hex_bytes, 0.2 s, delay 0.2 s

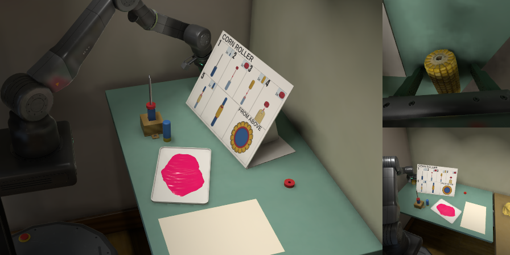R 80 1107 1838, 26 94 21, -63 0 78, 89. Base. Camera 1125, 0 59 81, 100 0 0

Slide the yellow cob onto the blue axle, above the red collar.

8008008007F77FC8033E8800800800
